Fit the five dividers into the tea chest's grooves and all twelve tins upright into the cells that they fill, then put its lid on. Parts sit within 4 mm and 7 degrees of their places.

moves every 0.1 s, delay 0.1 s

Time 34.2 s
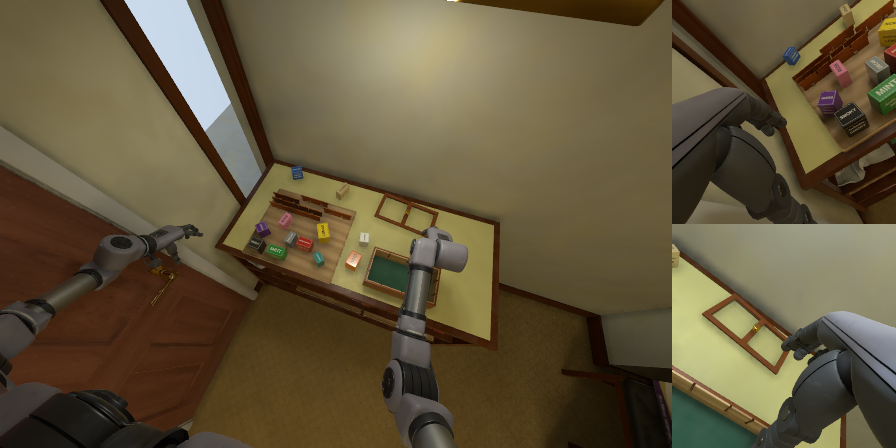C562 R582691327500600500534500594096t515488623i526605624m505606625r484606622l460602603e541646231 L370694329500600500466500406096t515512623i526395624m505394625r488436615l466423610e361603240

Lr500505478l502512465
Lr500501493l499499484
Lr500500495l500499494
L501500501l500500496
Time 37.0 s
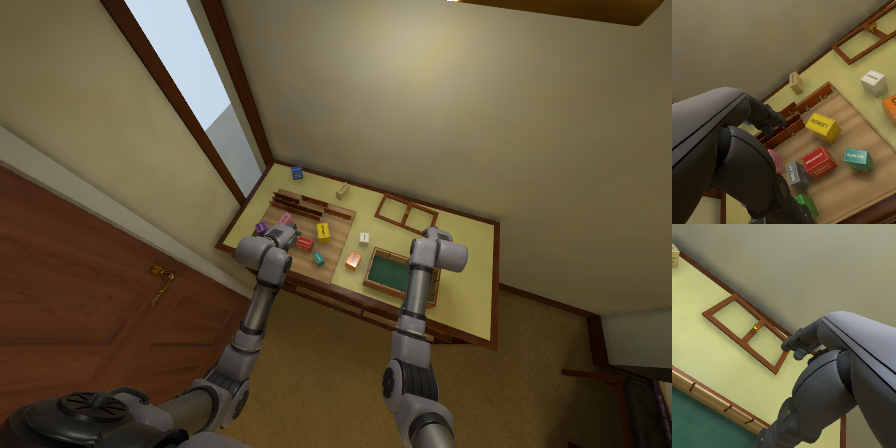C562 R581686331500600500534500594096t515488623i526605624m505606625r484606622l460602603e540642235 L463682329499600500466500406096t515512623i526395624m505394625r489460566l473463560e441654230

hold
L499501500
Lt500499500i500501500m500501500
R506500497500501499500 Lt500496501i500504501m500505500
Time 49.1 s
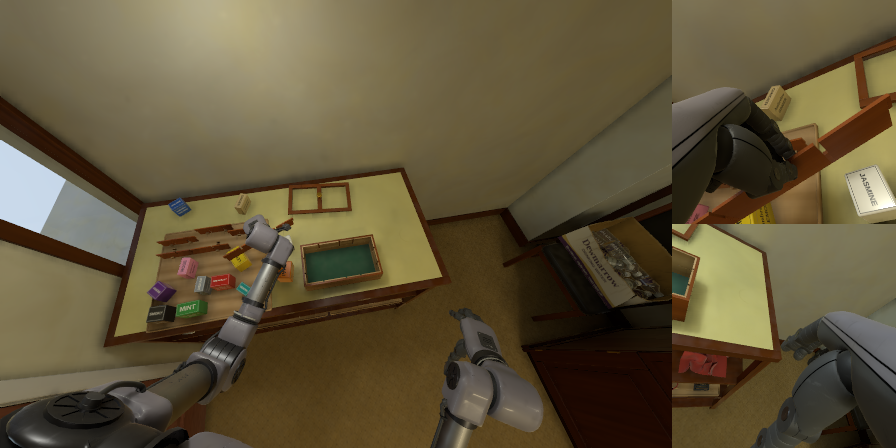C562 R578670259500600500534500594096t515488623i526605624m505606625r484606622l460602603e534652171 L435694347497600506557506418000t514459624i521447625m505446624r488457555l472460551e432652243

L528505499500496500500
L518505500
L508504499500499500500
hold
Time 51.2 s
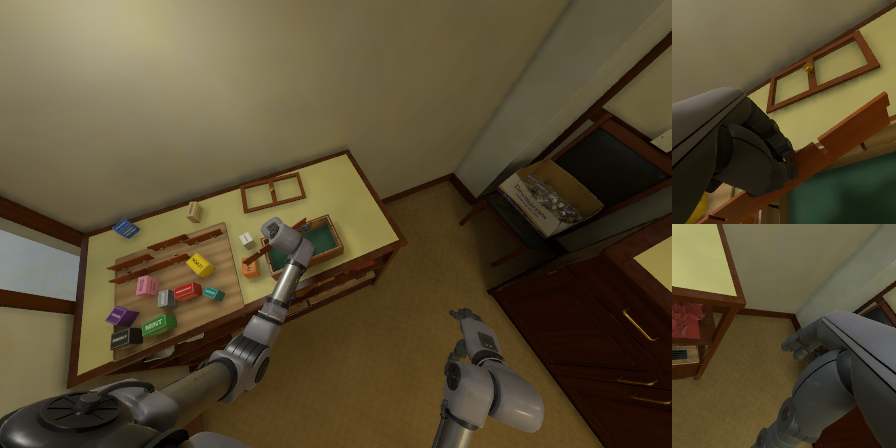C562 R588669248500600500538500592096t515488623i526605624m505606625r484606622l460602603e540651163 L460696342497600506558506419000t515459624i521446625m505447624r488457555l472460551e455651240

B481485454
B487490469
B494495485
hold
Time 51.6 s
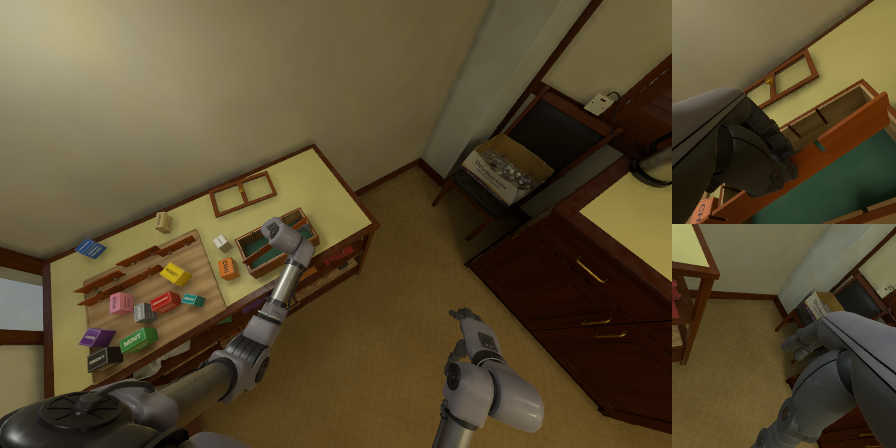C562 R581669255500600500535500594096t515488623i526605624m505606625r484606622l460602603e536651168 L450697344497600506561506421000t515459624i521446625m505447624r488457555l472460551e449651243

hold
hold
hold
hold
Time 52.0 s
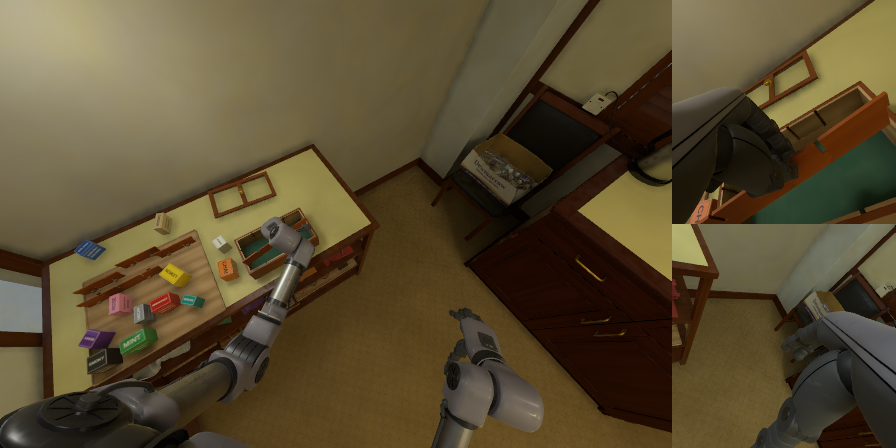C562 R580669257500600500534500594096t515488623i526605624m505606625r484606622l460602603e536652169 L449697345497600506562506421000t515459624i521446625m505447624r488457555l472460551e448652243

hold
L500504500
L501508500
L501509501t506464479i498523488m500517490
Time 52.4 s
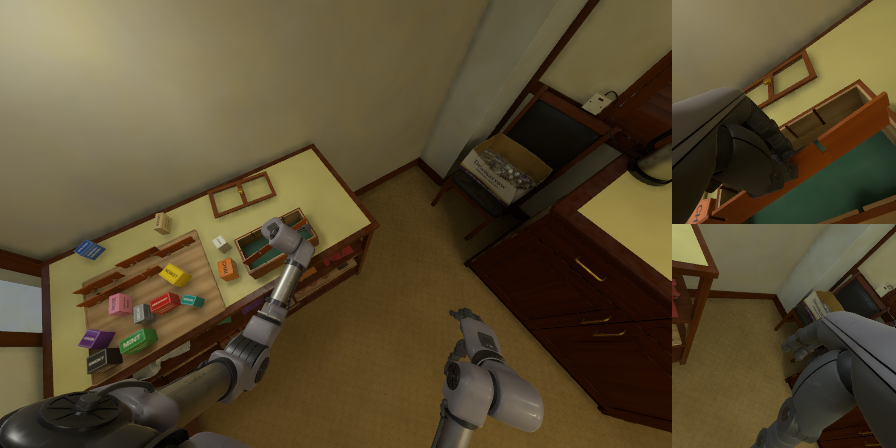C562 R580669256500600500534500594096t515488623i526605624m505606625r484606622l460602603e536652169 L449698345497600506562506421000t515459624i521446625m505447624r488457555l472460551e448652243

L501507501501500500500
L500507501
L500508499
L501509499500503499500
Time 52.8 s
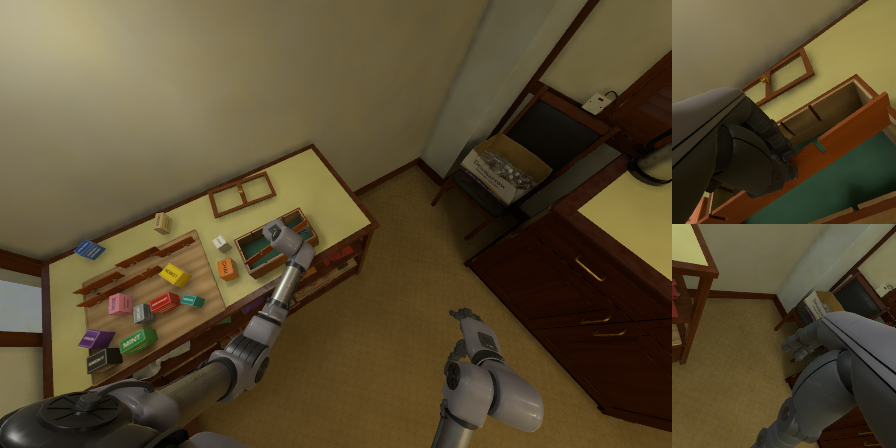C562 R580669257500600500534500594096t515488623i526605624m505606625r484606622l460602603e536652169 L449702345497600506562507421000t515459624i521446625m505447624r488457555l472460551e448652243

L501508499500506499500
L501507498500508500500
L501507498500508500500
L501507499500507500500
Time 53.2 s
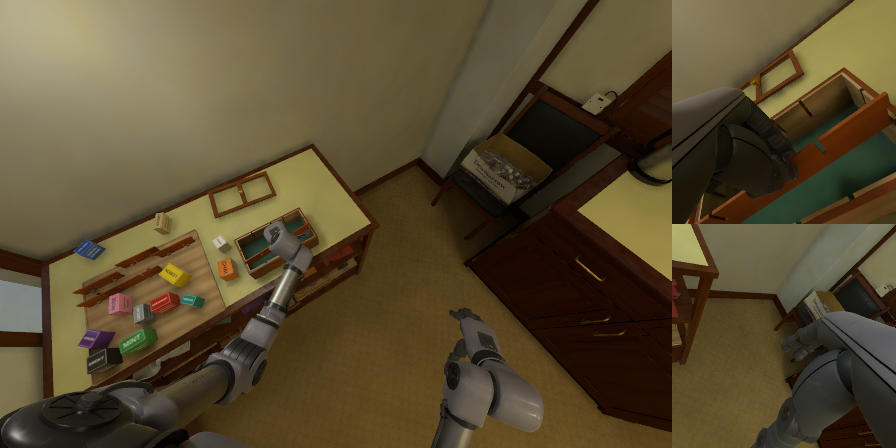C562 R580669256500600500534500594096t515488623i526605624m505606625r484606622l460602603e536652169 L450705344498600506553506415000t515459624i521446625m505447624r488457555l472460551e446652241

L500507499500505500500
L500505499500503500500
hold
L500501500
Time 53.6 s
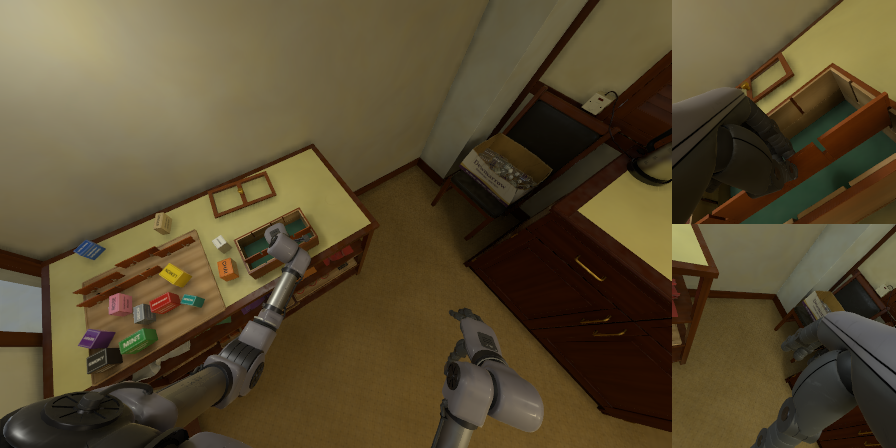C562 R580669256500600500534500594096t515488623i526605624m505606625r484606622l460602603e536652169 L450707344498600506548506413000t515459624i521446625m505447624r488457555l472460551e445652240

hold
hold
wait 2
L500500500500499500500
L500501500
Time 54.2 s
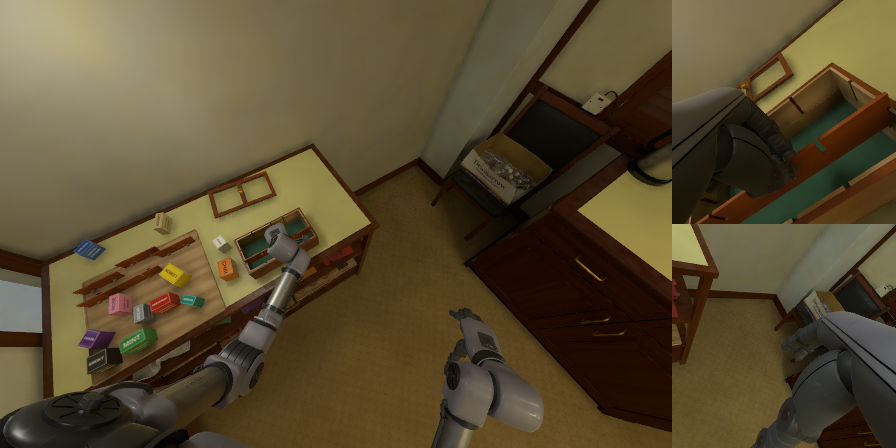C562 R580669256500600500534500594096t515488623i526605624m505606625r484606622l460602603e536652169 L450707344498600506549506413000t515459624i521446625m505447624r488457555l472460551e445652240

L501502500
L500502500
L500502500
L500502501
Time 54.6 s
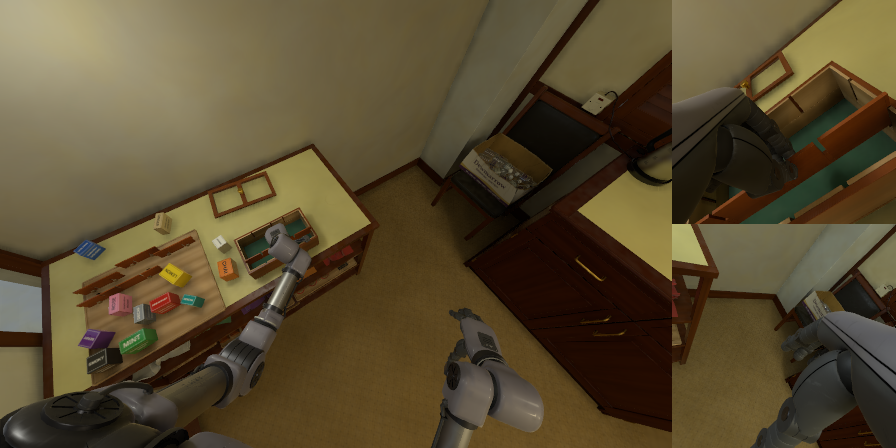C562 R580669257500600500534500594096t515488623i526605624m505606625r484606622l460602603e536652169 L450708344498600506549506413000t515459624i521446625m505447624r488457555l472460551e445652240

L500501501
L499500502500500501500
hold
hold
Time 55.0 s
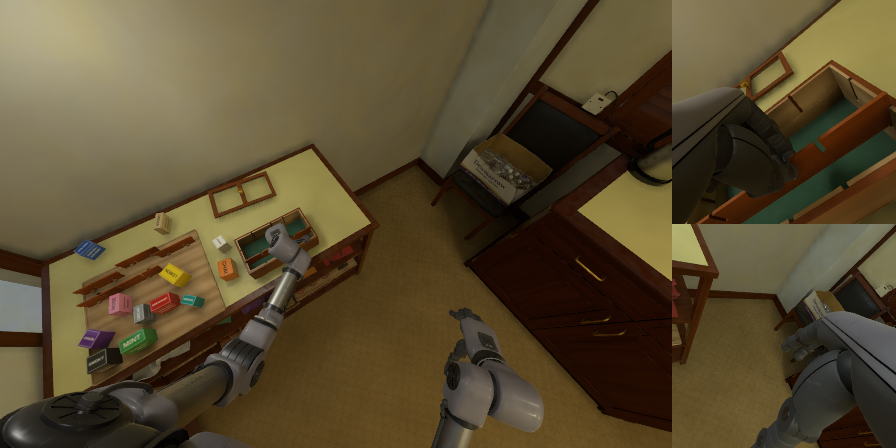C562 R580669256500600500534500594096t515488623i526605624m505606625r484606622l460602603e536652169 L450709345498600506549507413000t515459624i521447625m505447624r488457555l472460551e446652241

L500500499
L501500498
hold
L501501499
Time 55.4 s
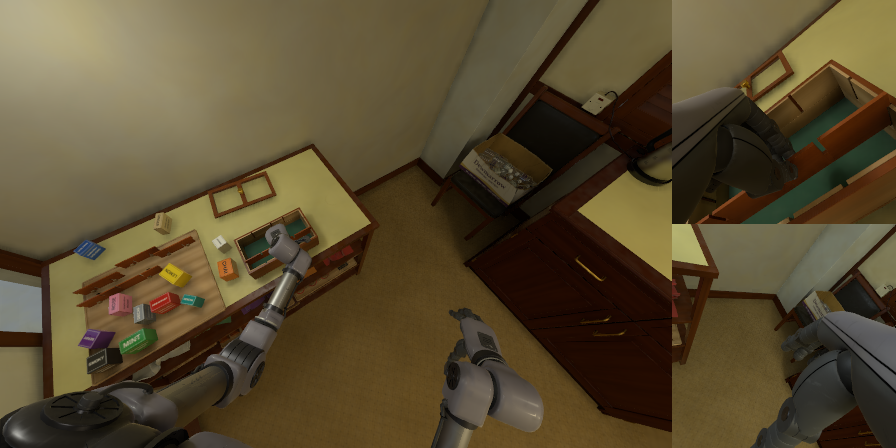C562 R580669257500600500534500594096t515488623i526605624m505606625r484606622l460602603e536652169 L450709344498600506549507413000t515459624i521446625m505447624r488457555l472460551e446652240

L500501500
L500501501
L500502501
L500502500
hold
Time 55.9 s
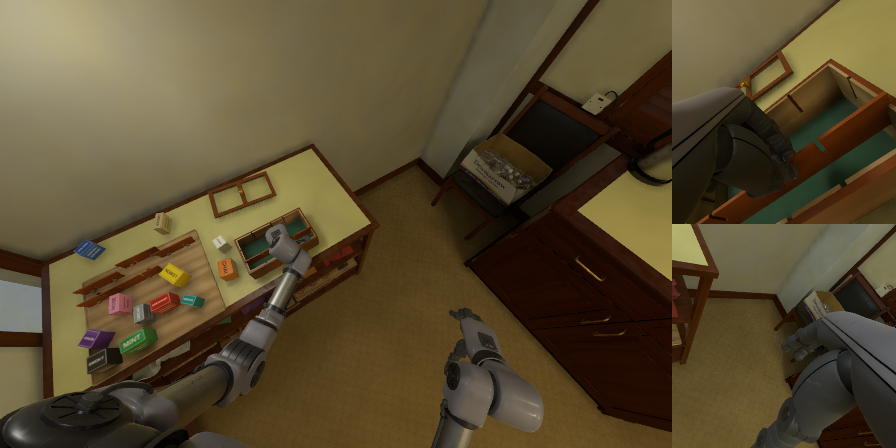C562 R580669257500600500534500594096t515488623i526605624m505606625r484606622l460602603e536652169 L450709344498600506549507413000t515459624i521446625m505447624r488457555l472460551e446652241

hold
hold
L500502500
L500504500
L499505501501500500500
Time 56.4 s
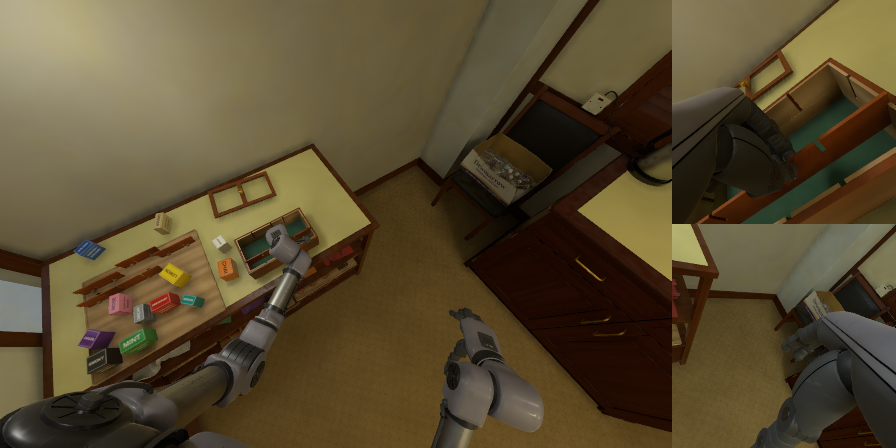C562 R580669257500600500534500594096t515488623i526605624m505606625r484606622l460602603e536652169 L450710344498600506549507413000t515459624i521446625m505447624r488457555l472460551e446652241

L499505501i498524487
L500505500
L500505500
L500505500
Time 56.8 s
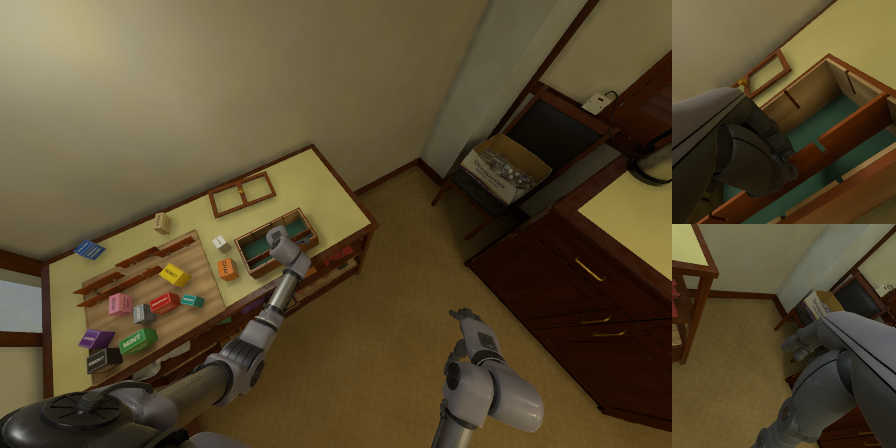C562 R580669257500600500534500594096t515488623i526605624m505606625r484606622l460602603e536652169 L450713344498600507549507413000t515459624i521447625m505447624r488457555l472460551e446652241

L500504500
L500503500
L500502500
L500501500
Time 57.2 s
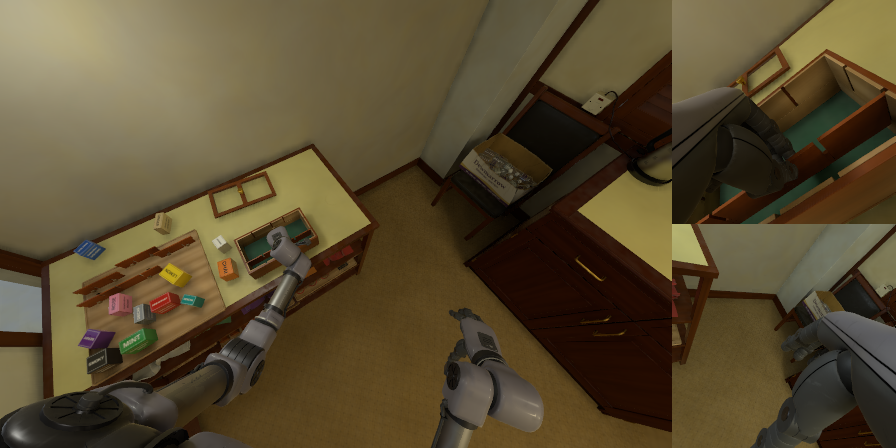C562 R580669257500600500534500594096t515488623i526605624m505606625r484606622l460602603e536652169 L450714344498600507549507413000t515459624i521447625m505447624r488457555l472460551e446652241

hold
hold
L500503500499500500500
L500507500
L500509501499500499500
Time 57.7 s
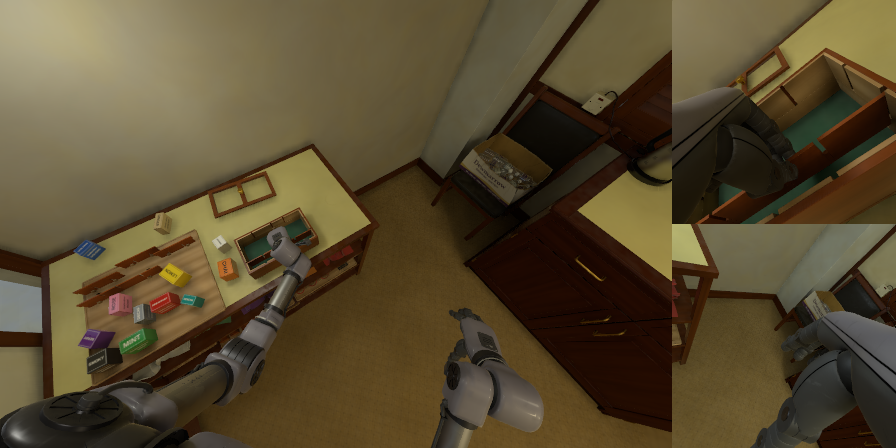C562 R580669256500600500534500594096t515488623i526605624m505606625r484606622l460602603e536652169 L450715344498600507549507413000t515459624i521447625m505447624r488457555l472460551e446652242

L500509500498500499500
L499508500
L500506500499500500500t505472486i498519491m500513493
L499502500497500499500t502490497i499506498m500505498
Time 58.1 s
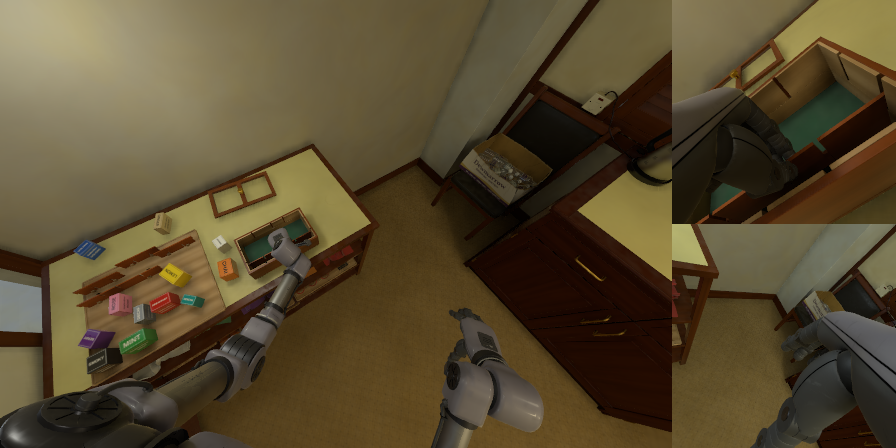C562 R580669257500600500534500594096t515488623i526605624m505606625r484606622l460602603e536652169 L450719344499600505549505413000t515459624i521447625m505447624r488457555l472460551e446652243

L500500501496500497500t500501500i500499500m500499500
L500500501497500498500
Li500499500m500499500
Lt500500499i500499500m500499500
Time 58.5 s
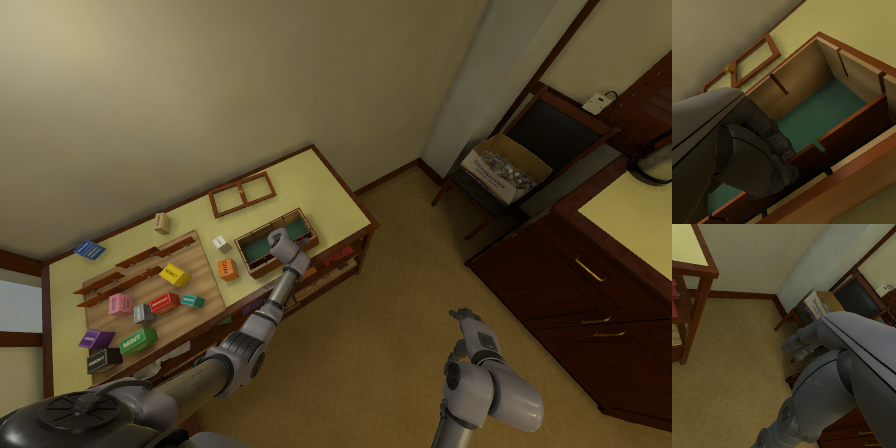C562 R580669257500600500534500594096t515488623i526605624m505606625r484606622l460602603e536652169 L450719345501600500549500413001t515462624i521445626m505445625r488457555l472460551e445651245

Lt500502500i500497500m500497500
Li500497499m500497499
Lt500502500
Li500498500m500499500r500501504l500501503
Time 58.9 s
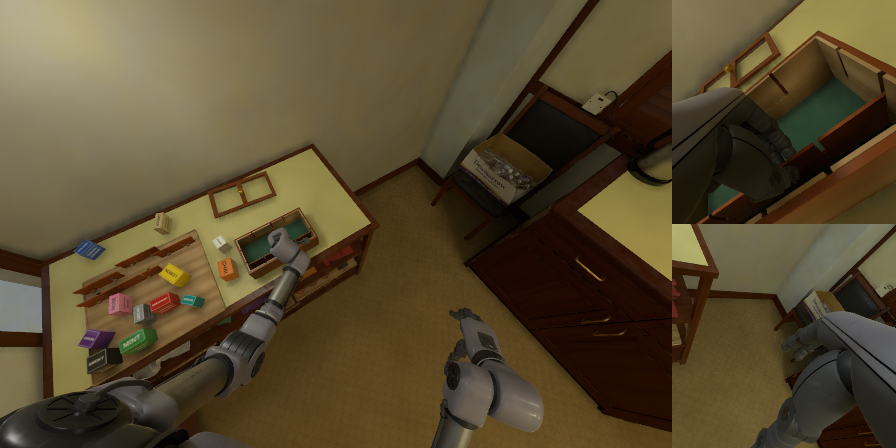C562 R580669256500600500534500594096t515488623i526605624m505606625r484606622l460602603e536652169 L450719344501600500549500413005t515463624i521443625m505443625r488457555l472460551e445651245

Lt500501500r500501505l501502505
L501500500r500500506l501502506
Lm500500501r500501506l500501505
Lr500501505l500500504
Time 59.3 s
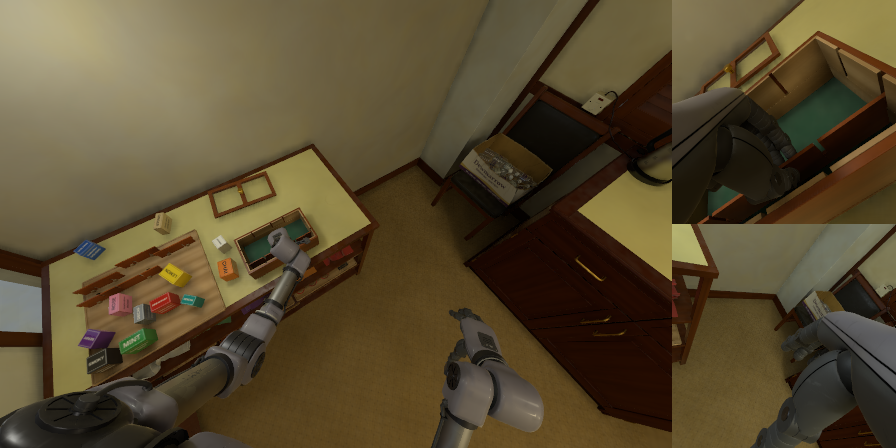C562 R580669257500600500534500594096t515488623i526605624m505606625r484606622l460602603e536652169 L450719344501600500549500413008t515464624i522441625m505442625r488458561l473462556e446651245

Lr500502504
L499494500t500501500
L499484500500501500500
L495474497500506500500t500503501i500498500m500498500
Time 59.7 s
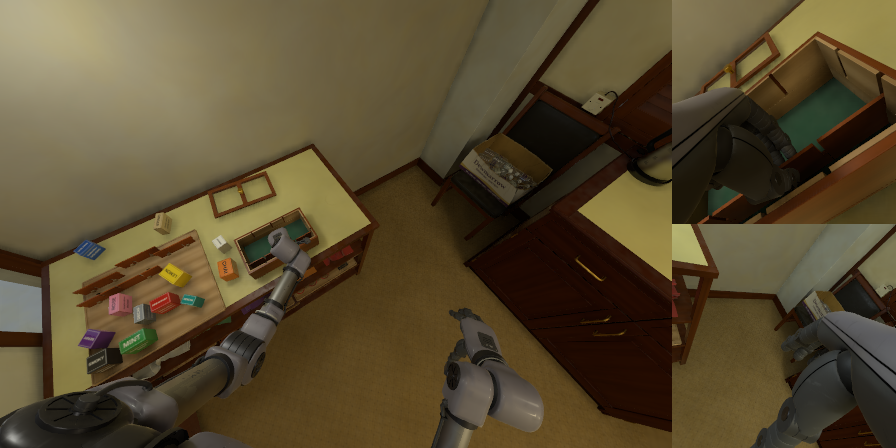C562 R580669257500600500534500594096t515488623i526605624m505606625r484606622l460602603e536652169 L450717344501600500549500413009t515465624i522441625m505442625r489460566l473462559e445651244

L488466492500514500500
L479467486499522500500t500502500i500499500m500498500
L473475483499528500500
L471485482500532500500
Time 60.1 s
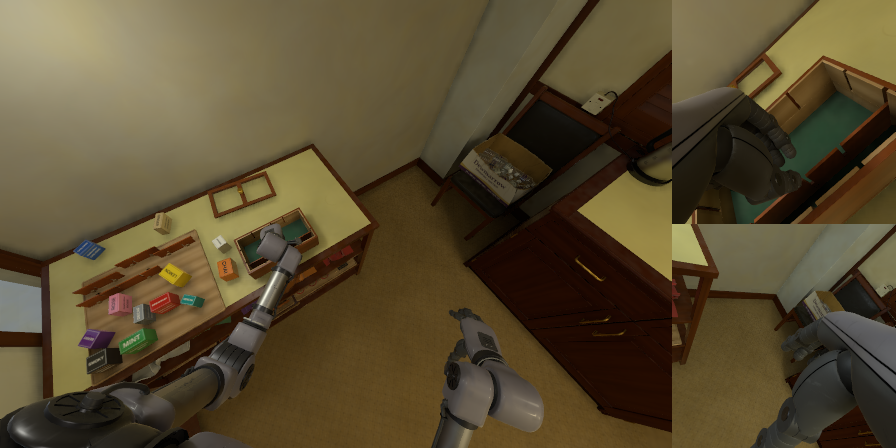C562 R580669257500600500534500594096t515488623i526605624m505606625r484606622l460602603e536652169 L445706341501600500532500405013t515467625i522439625m505440625r489460566l473462559e437653238

L471492481500533500500
L470495480500534500500
L470497480500533499500
L470497481500533499500
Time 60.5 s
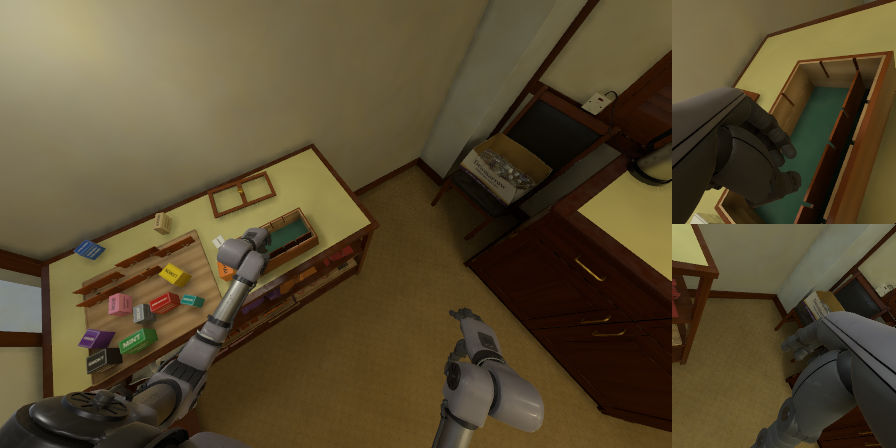C562 R580669257500600500534500594096t515488623i526605624m505606625r484606622l460602603e536652169 L431701332500600500478500403013t515468624i522439625m505439625r489460566l473462559e403646229

L470497481499533499500
L470498481499533499500
L470499481499533499500
L469500481499532499500
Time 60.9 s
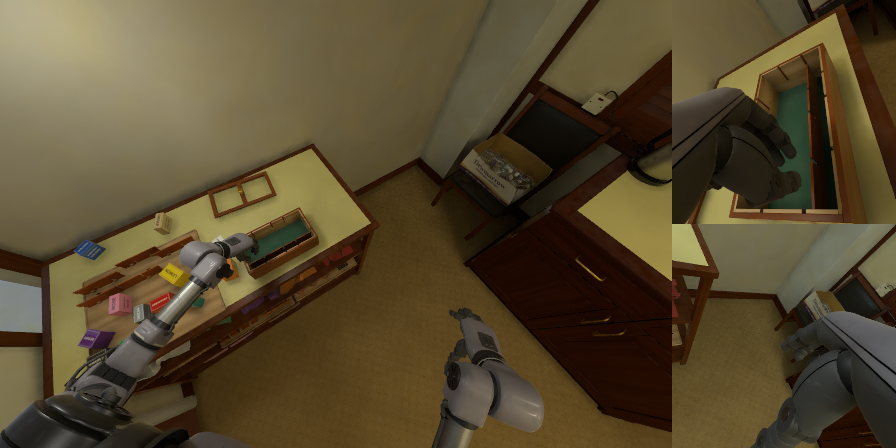C562 R580669257500600500534500594096t515488623i526605624m505606625r484606622l460602603e536652169 L420700324500600500438500421013t515468624i522439625m505439625r489460566l473462559e382633231

L468500481500533500500
L468500481500533500500
L469500482499533499500
L469500482499533499500
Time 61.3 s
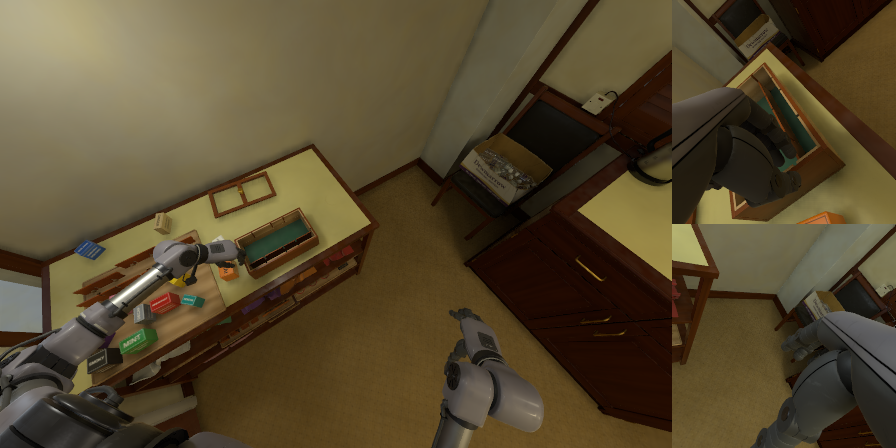C562 R580669256500600500534500594096t515488623i526605624m505606625r484606622l460602603e536652169 L406700315499600500406499465013t515468624i522439625m505439625r489460566l473462559e366613240

L469501482499533499500
L470502481499532500500
L469503481499533500500
L469504481499533500500
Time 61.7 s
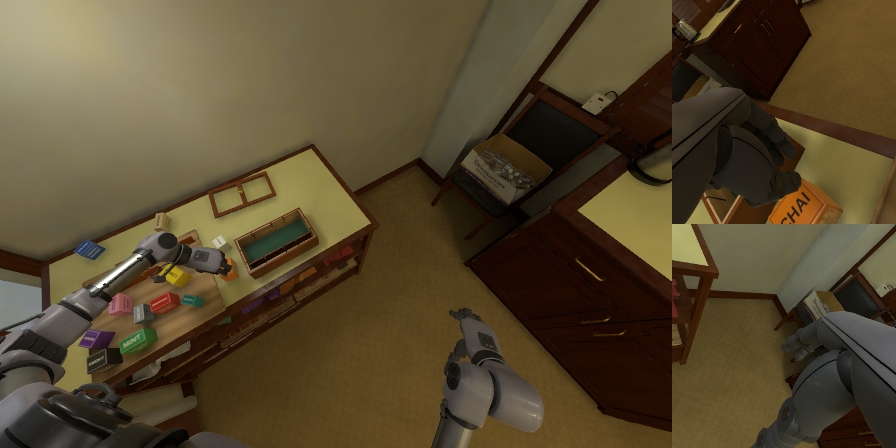C562 R580669257500600500534500594096t515488623i526605624m505606625r484606622l460602603e536652169 L394700307500600500401500514013t515468624i522439625m505439625r489460566l473462559e366612244

L469504481500533501500
L470504481500532501500
L470504481499531501500
L473504482499529501500
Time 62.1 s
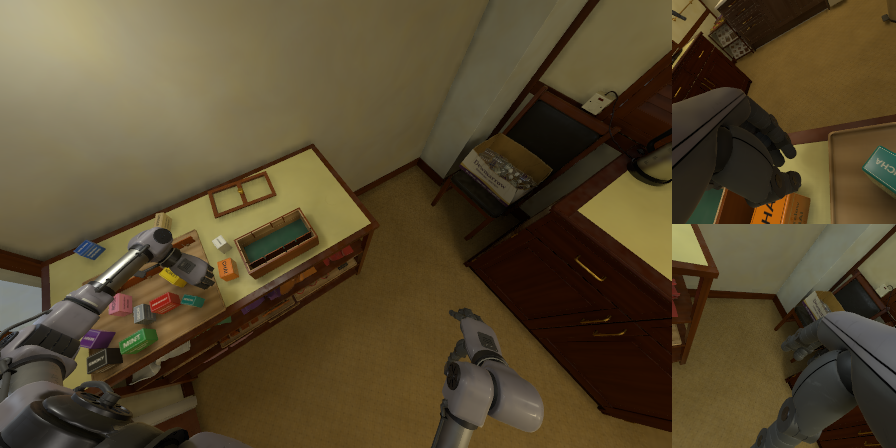C562 R580669257500600500534500594096t515488623i526605624m505606625r484606622l460602603e536652169 L381702299501600501419500559013t515468624i522439625m505439625r489460566l473462559e369615246

L477504486499525501500
L483505490499518501500
L488505492499512501500
L492504495499507501500
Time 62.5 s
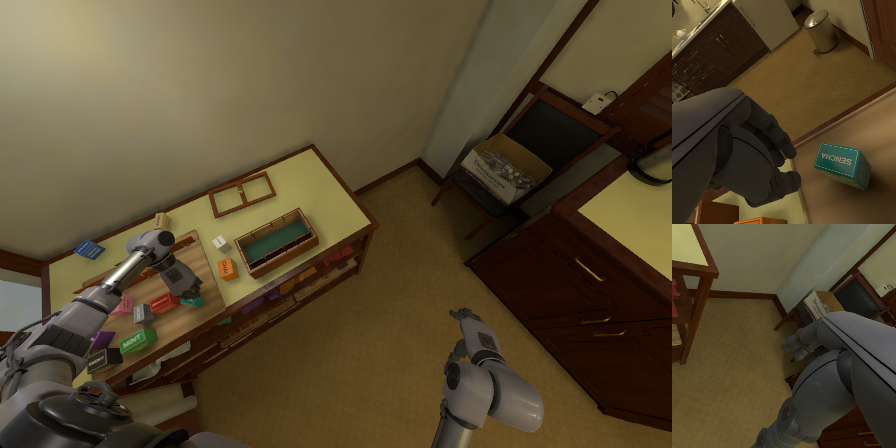C562 R580669257500600500534500594096t515488623i526605624m505606625r484606622l460602603e536652169 L373703293501600500443500582013t515468624i522439625m505439625r489460566l473462559e371618246

hold
hold
hold
hold
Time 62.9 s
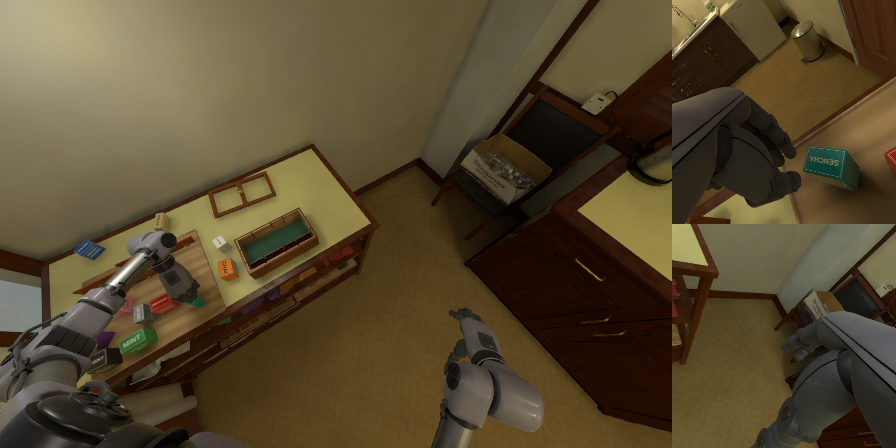C562 R580669257500600500534500594096t515488623i526605624m505606625r484606622l460602603e536652169 L371704292500600499446501584013t515468624i522439625m505439625r489460566l473462559e372619246

hold
B500503500
B498510500
B495521500
B493533499
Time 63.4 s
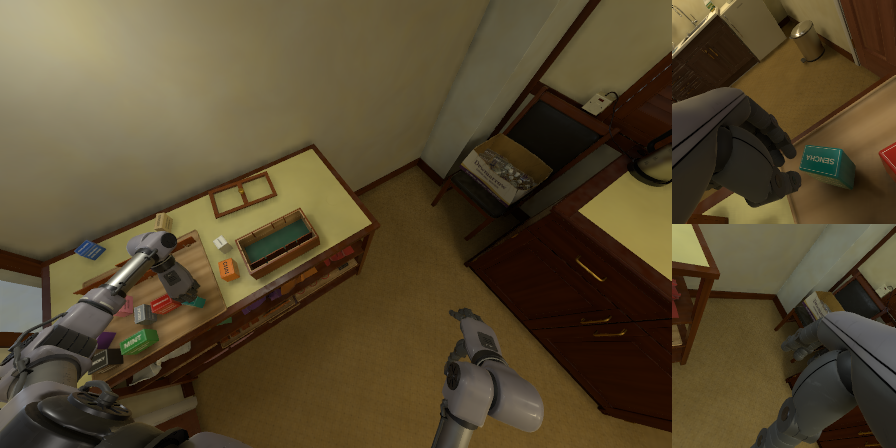C561 R573667255500600500535500594096t515488623i526605624m505606625r484606622l460602603e527649168 L364702293500600499447501585013t515468624i522439625m505439625r489460566l473462559e364616247

B491543499
B489551499
B488557499
B487561498
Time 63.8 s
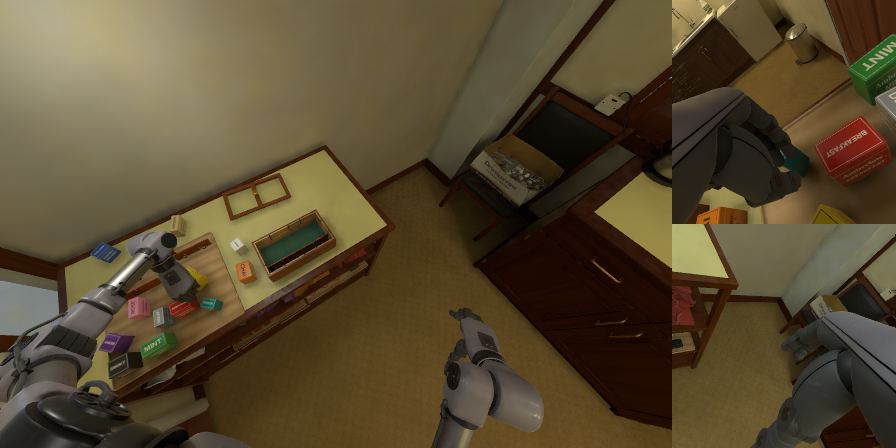C562 R578671256500600500533500594096t515488623i526605624m505606625r484606622l460602603e538653168 L369706290500600499446501584013t515468624i522439625m505439625r489460566l473462559e373620243

B486564498
B485565498
B486563499
B488558499
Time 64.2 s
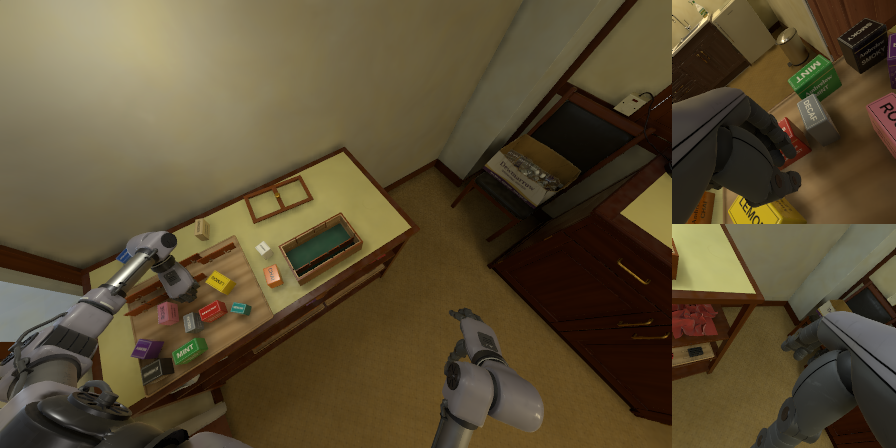C562 R575670259500600500533500595096t515488623i526605624m505606625r484606622l460602603e536652170 L365704291500600499445500583013t515468624i522439625m505439625r489460566l473462559e370619244

B489553499
B490546499
B491538499
B494527499
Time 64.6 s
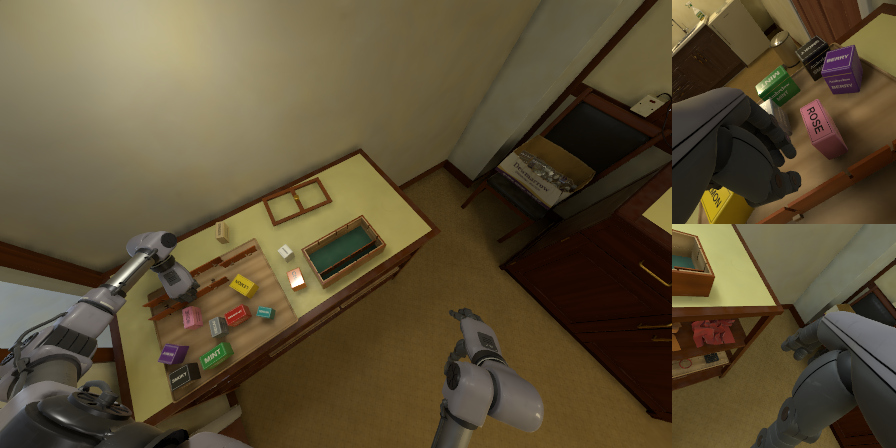C562 R578670258500600500534500594096t515488623i526605624m505606625r484606622l460602603e534652171 L368704293500600499446501584013t515468624i522439625m505439625r489460566l473462559e369619246

B497516500
hold
hold
hold
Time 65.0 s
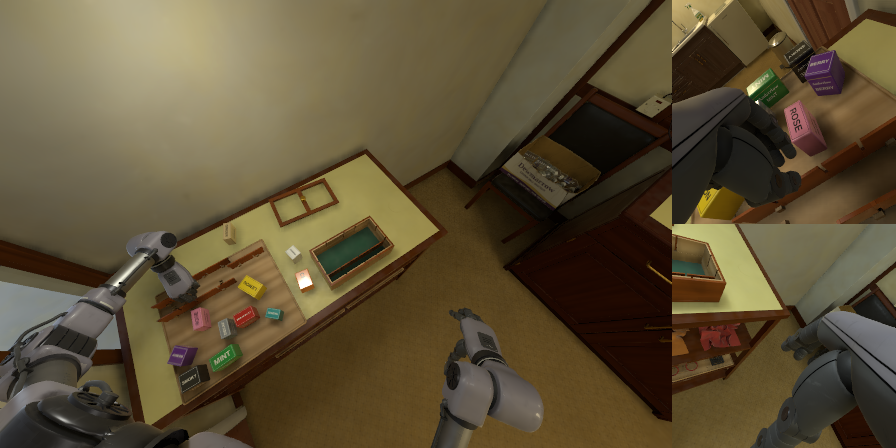C562 R577670255500600500534500594096t515488623i526605624m505606625r484606622l460602603e532653168 L367705291500600499446501584013t515468624i522439625m505439625r489460566l473462559e368620245

hold
hold
hold
L501504499
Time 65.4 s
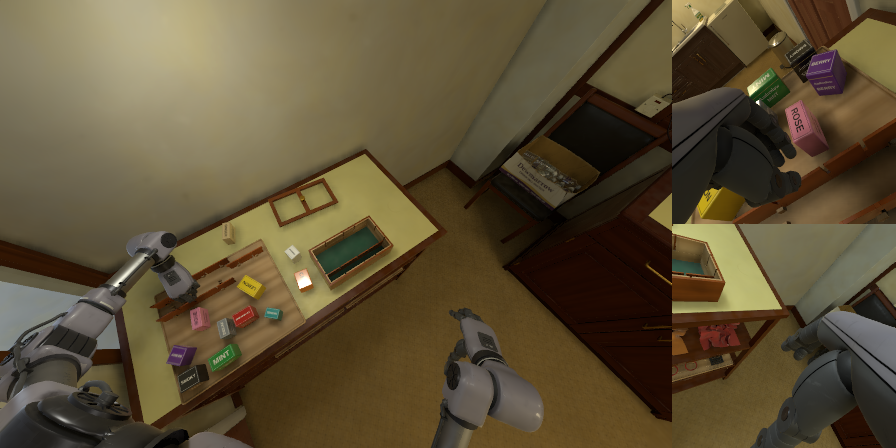C562 R577670255500600500534500594096t515488623i526605624m505606625r484606622l460602603e532653168 L367705291500600499446501584013t515468624i522439625m505439625r489460566l473462559e368620245

L502509497500499500500
L503515497
L502519498
L501521499
